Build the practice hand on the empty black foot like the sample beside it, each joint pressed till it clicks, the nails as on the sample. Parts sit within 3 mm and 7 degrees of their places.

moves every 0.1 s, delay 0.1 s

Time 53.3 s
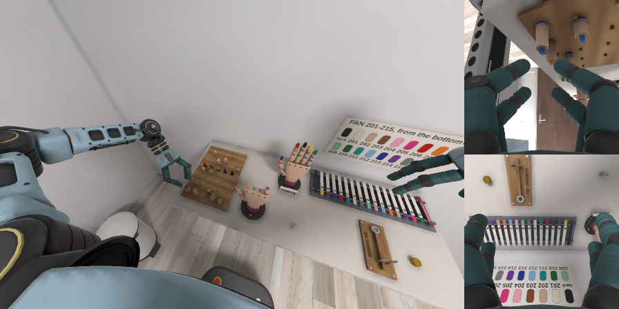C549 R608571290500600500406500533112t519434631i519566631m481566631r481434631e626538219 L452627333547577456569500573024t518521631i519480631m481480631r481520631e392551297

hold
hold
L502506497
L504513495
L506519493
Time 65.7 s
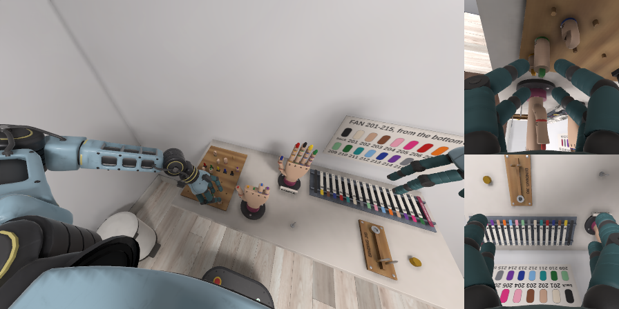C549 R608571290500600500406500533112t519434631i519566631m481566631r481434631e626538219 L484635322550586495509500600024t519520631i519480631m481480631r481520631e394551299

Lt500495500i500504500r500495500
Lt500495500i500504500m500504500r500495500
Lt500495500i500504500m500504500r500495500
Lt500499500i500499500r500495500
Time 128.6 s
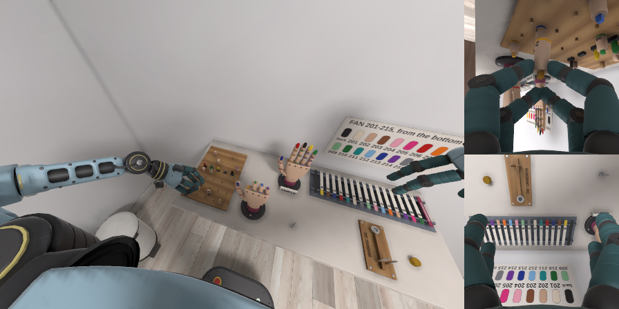C549 R608571291500600500406500533112t519434631i519566631m481566631r481434631e626538219 L471620328570571512483500599010t518512629i519486630m481495631r481504631e381552274

L549452489499501499500t500469479i500548454m500546450r500454449
L551456488499501499500
L553459488499501498500
L556462487499501498500
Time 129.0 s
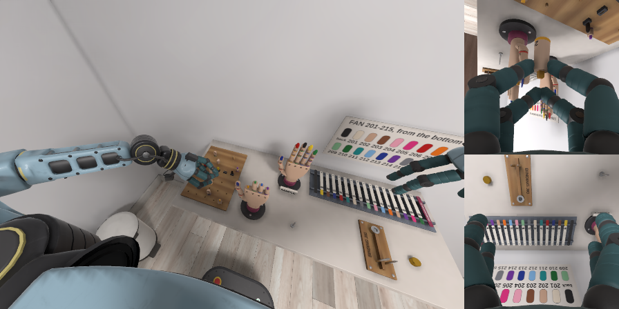C549 R608571291500600500406500533112t519434631i519566631m481566631r481434631e626538219 L487605325570571510484501599009t519512629i519486630m481495631r481504631e384550284

L558466486
L559475486499501499500
L557485486e542491550
L544501489e536495539
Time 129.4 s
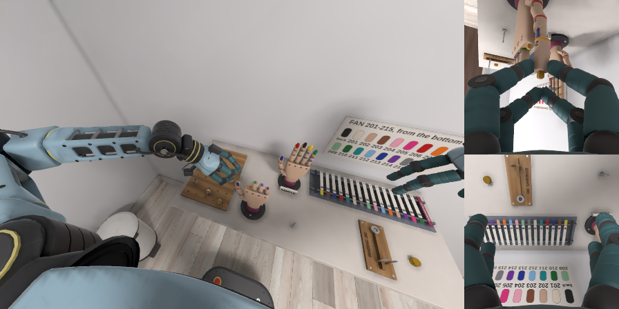C549 R608571290500600500406500533112t519434631i519566631m481566631r481434631e626538219 L507594320571570509485503599009t519512629i519486630m481495631r481504631e395548301

L528514492e526500525
L513516495500500499500
hold
L499504499t500471481i500546457m500545454r500456453
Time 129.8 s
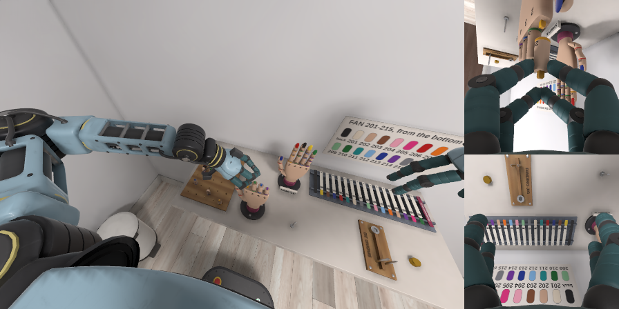C549 R608571290500600500406500533112t519434631i519566631m481566631r481434631e625538219 L516598318571570508486503599009t519512629i519486630m481495631r481504631e402548307

Lt500475486i500542466m500541463r500459462
Lt500480491i500537475m500536473r500465472
Lt500486494i500530482m500529480r500471480
Lt500487495i500528484m500527483r500473482
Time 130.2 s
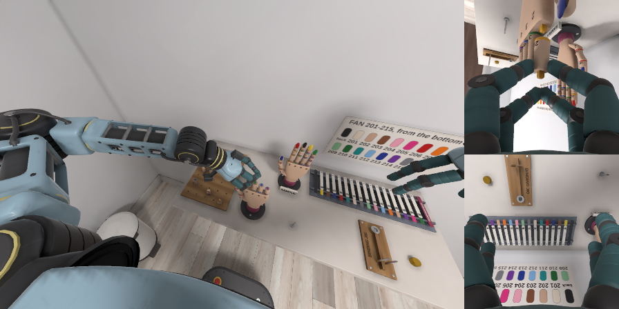C549 R608571290500600500406500533112t519434631i519566631m481566631r481434631e625538219 L516598318571570508486503599010t519513629i519486630m481495631r481504631e402548307

Lt500486494
hold
L499500500
hold
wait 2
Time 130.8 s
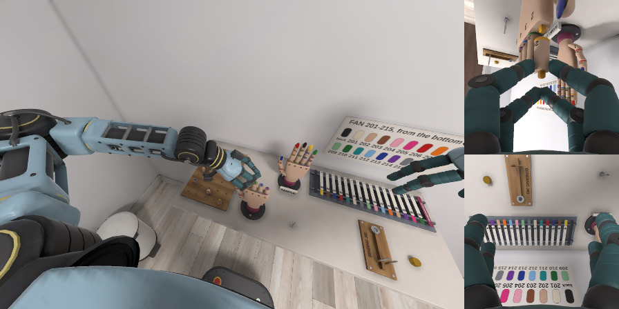C549 R608571290500600500406500533112t519434631i519566631m481566631r481434631e625538219 L516598318571570508486503599011t519514630i519487630m481494631r481504631e402548307

L500502498500499502500
L500503498501497504500
L501505498
L500505499
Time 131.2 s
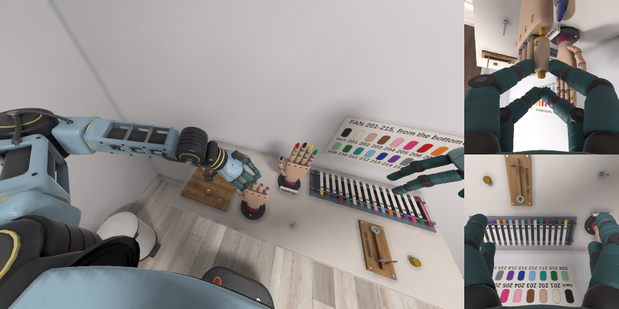C549 R608571290500600500406500533112t519434631i519566631m481566631r481434631e626538219 L517599318569572510483502599011t519514630i519487630m481494631r481504631e403548308

L500506499
L499507499
L499508499
L500508499
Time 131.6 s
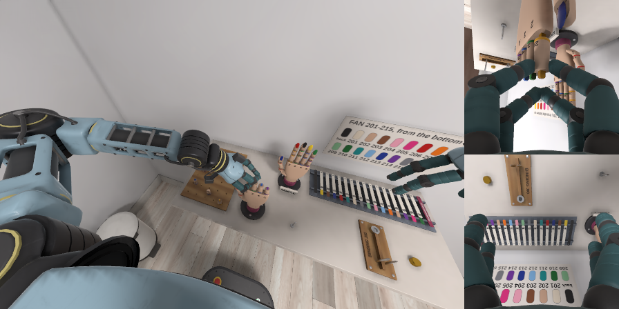C549 R608571290500600500406500533112t519434631i519566631m481566631r481434631e626538219 L517601318569572511483502599011t519514630i519487630m481494631r481504631e403549308

L500509499t500482492i500532480m500533477r500468477
L500511500t500478488i500536475m500537471r500464471
Lt500474485i500540470m500540465r500460465
Lt500471482i500543464m500543459r500457458
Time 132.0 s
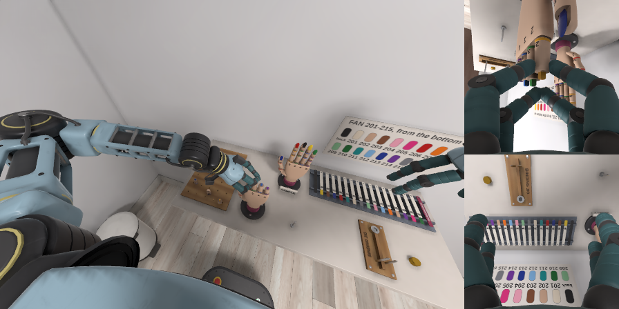C549 R608571291500600500406500533112t519434631i519566631m481566631r481434631e626538220 L517603318569572511483501599010t518513629i519487630m481495631r481504631e404550309

L500506500t501469480i500545458m500545453r500455452
Lt501468479i500546455m500546450r500454449
hold
Lt500467477i500546457
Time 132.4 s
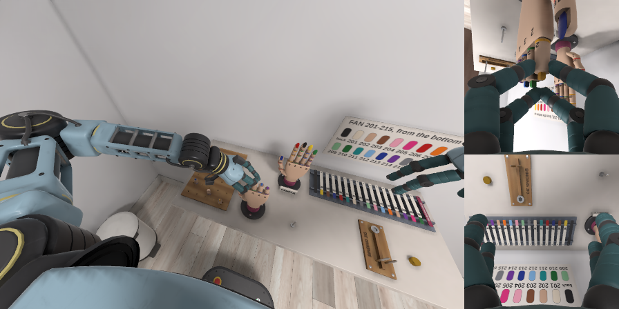C549 R608571291500600500406500533112t519434631i519566631m481566631r481434631e626538220 L517603318569572511483501599009t518513629i519488629m481495631r481503631e404550309

L500504500500500499500
L500502500500500498500
L499500500500500497500
L499498500500500496500
L498498500t500482491i500529483m500530480r500471479
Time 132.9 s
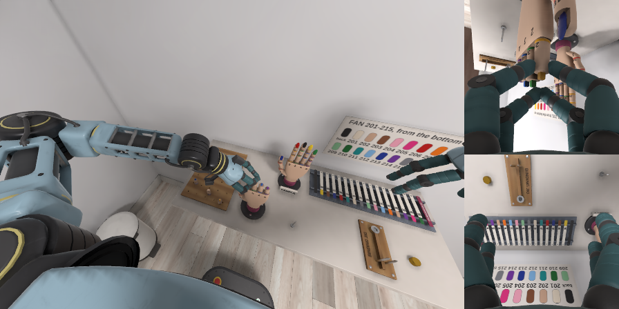C549 R608571291500600500406500533112t519434631i519566631m481566631r481434631e626538220 L516603318570571511483502599009t518513629i519487630m481495631r481503631e403550308

Lt499500500i500501500m500501500r500501500
L499498499501500499500t500502500i500498500m500498500r500502500
Lt500504500i500497500m500496500r500504500
Lt500506500i500495499m500489499r500510499
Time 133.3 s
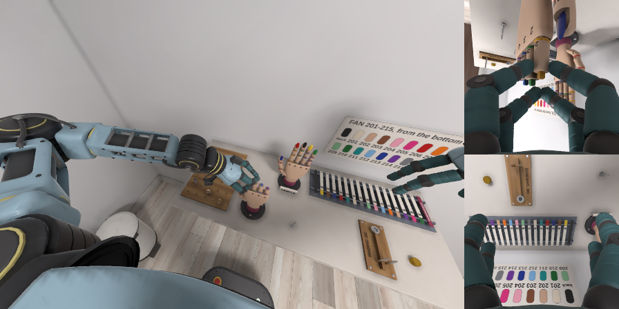C549 R608571290500600500406500533112t519434631i519566631m481566631r481434631e626538219 L516602318571569511483502599015t518515629i519484631m481492632r481506631e402550307

Lt501508501i500494500m500489500r500513500
Lt501504502i500496501m500491500
Lt501499501i500500501m500495500
L499496499t500498501i500501501
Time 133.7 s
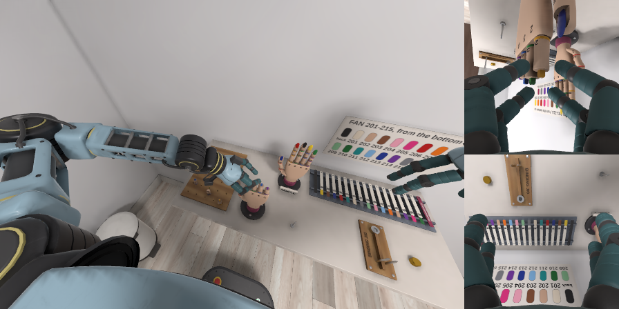C549 R608571290500600500406500533112t519434631i519566631m481566631r481434631e625538219 L516602318571569511483502599026t519521631i519479631m481481631r481519631e402550307

L499488499
L490486499500499502500
L473492498499497504500
L458507498499495507500
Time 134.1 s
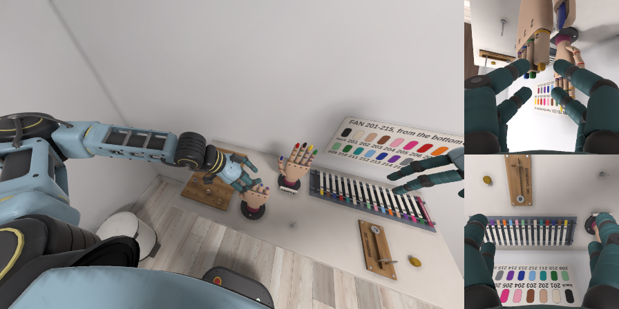C549 R608571290500600500406500533112t519434631i519566631m481566631r481434631e625538219 L515599318571570511482502598024t518520631i519480631m481480631r481520631e399549304

L450523497498493510500
L450537498498492512500
L454546499497492513500
L460552500497492513500
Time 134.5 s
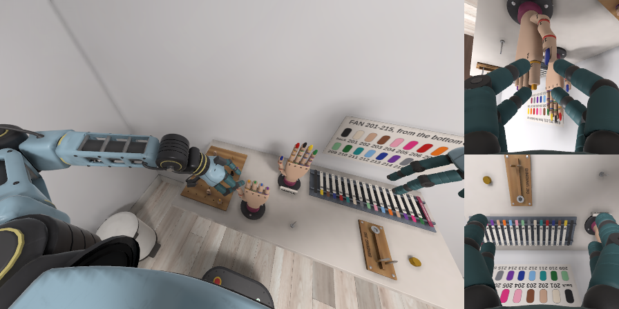C549 R608571290500600500406500533112t519434631i519566631m481566631r481434631e626538219 L497609318560578516474501596024t518520631i519480631m481480631r481520631e391551295

L469554501497493512500
L478551501498494510500e505505507
L489545501498496508500e510507514
L496533501499497505500e511504515
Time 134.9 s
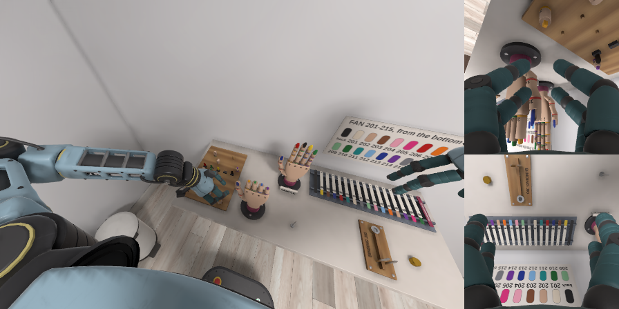C549 R608571291500600500406500533112t519434631i519566631m481566631r481434631e626538219 L489625318550585517467501594023t518520631i519480631m481480631r481520631e391553295

L499519500e508504510
hold
hold
hold
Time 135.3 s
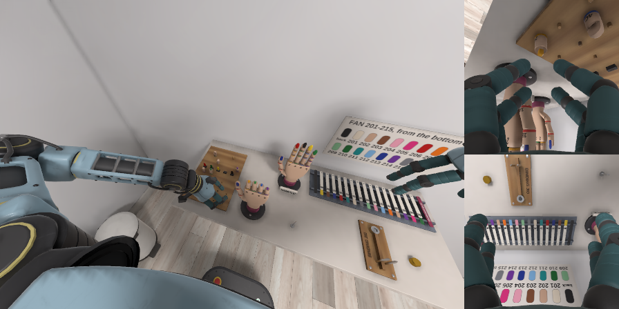C549 R608572290500600500406500533112t519434631i519566631m481566631r481434631e626538219 L488631319547586517465500594023t518520631i519480631m481480631r481520631e393554297

hold
L502506500
L504513501500500501500
L506519501
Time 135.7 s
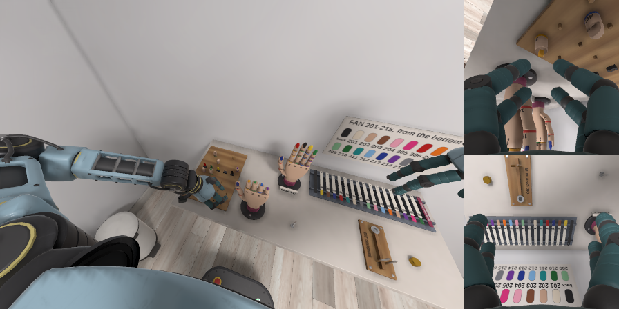C549 R608571290500600500406500533112t519434631i519566631m481566631r481434631e626538219 L489633319547587517465500594023t518520631i519480631m481480631r481520631e394555298

L506520502
L505517501
L504513500
L502508500
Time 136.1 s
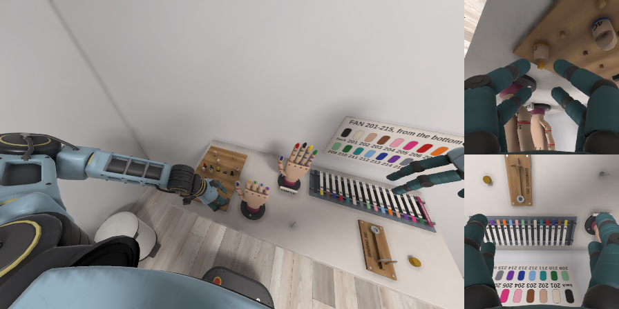C549 R608571290500600500406500533112t519434631i519566631m481566631r481434631e625538219 L491639319546587517465500594023t518520631i519480631m481480631r481520631e397558301

hold
hold
Lt500495500i500506500m500505500r500494500
hold
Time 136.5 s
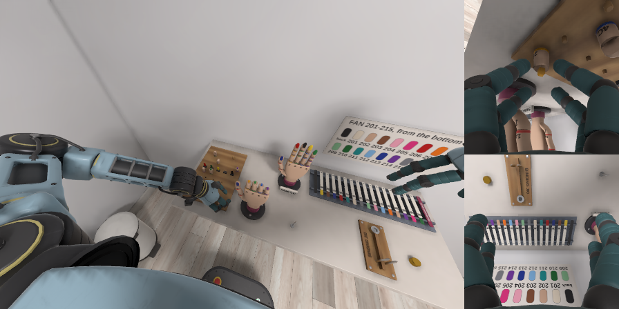C549 R608571290500600500406500533112t519434631i519566631m481566631r481434631e626538219 L491640320547587517465500594023t518520631i519480631m481480631r481520631e398558302

Lt500495500i500506500m500505500r500494500
Lt500495500i500506500m500505500r500494500
Lt500499500i500501500m500505500r500494500
Lm500505500r500494500
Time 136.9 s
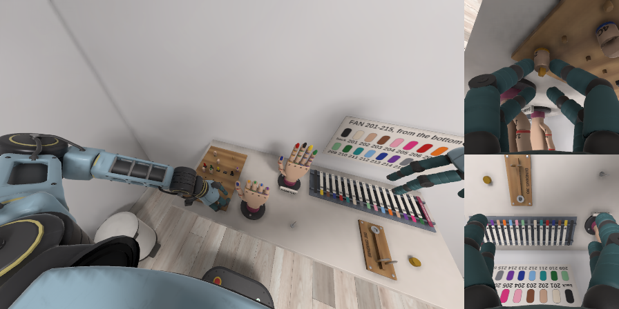C549 R608571290500600500406500533112t519434631i519566631m481566631r481434631e626538219 L491640320546587517465500594013t518515632i519485632m481487631r481512631e398558302

Lm500505500r500494500
Li500501499m500505500r500494500
Lm500505500
Lt500493497i500511496m500508496r500492496
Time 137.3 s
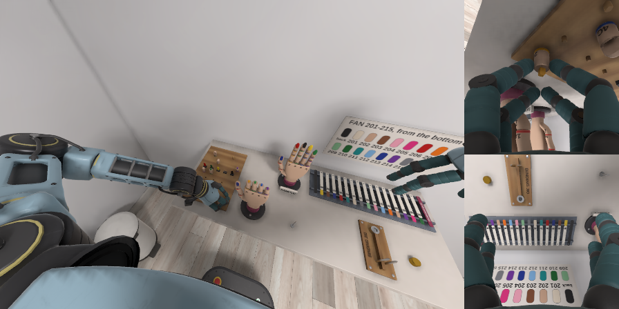C549 R608571290500600500406500533112t519434631i519566631m481566631r481434631e626538219 L491640320546587517465500594015t518515632i519484632m481492631r481506632e398558302

Lt500482492i500528487m500524486r500476485
Lt500473485i500540473m500536472r500464470
Lt500471482i500542468m500538467r500462466
hold
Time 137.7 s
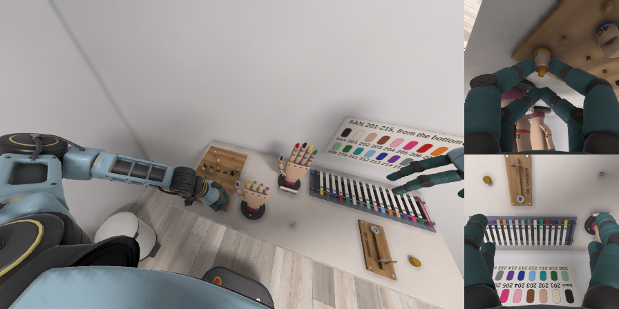C549 R608571290500600500406500533112t519434631i519566631m481566631r481434631e626538219 L491640320546587517465500594010t518513630i519487631m481494630r481504630e398558302

Lt500472483i500542468
Lt500473484m500537468
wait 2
L499485499500501500500t500467478i500548456m500543457r500457455
L500469499500503500500t500466476i500549453m500544454r500456452
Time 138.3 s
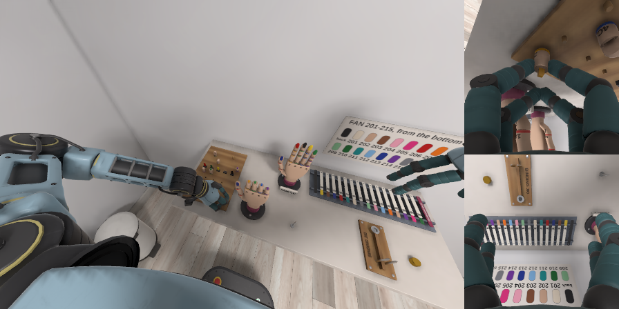C549 R608571290500600500406500533112t519434631i519566631m481566631r481434631e626538219 L491640320546587517465500594009t518512630i519487631m481494630r481504630e397558302

L501450499500505500500i500549452
L502437499499508499500m500544453
L504430499499510499500
L507427498498512499500
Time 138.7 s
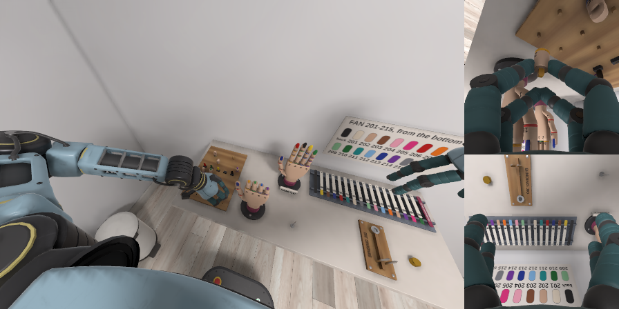C549 R608571290500600500406500533112t519434631i519566631m481566631r481434631e626538219 L492624320548587514471500596009t518512629i519487631m481495630r481503630e393552298

Re500501501 L511426497498513499500e501478502
L516427497498514499500
L525430497498514499500
L535438496498514499500
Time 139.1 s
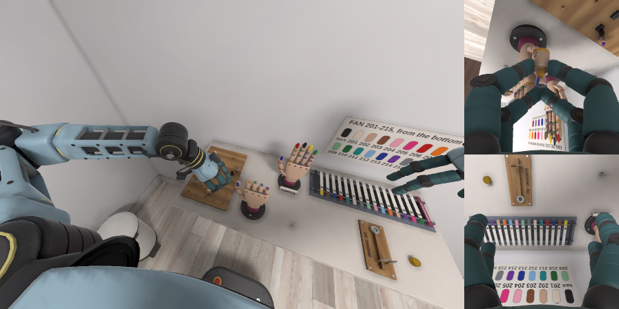C549 R608572290500600500406500533112t519434631i519566631m481566631r481434631e626538219 L497597319550587504487503599009t518512629i519487631m481495630r481503630e395545300

L547459496498513498500
L554483496498511498500e548484537
L548507497498508498500
L535520498499505499500
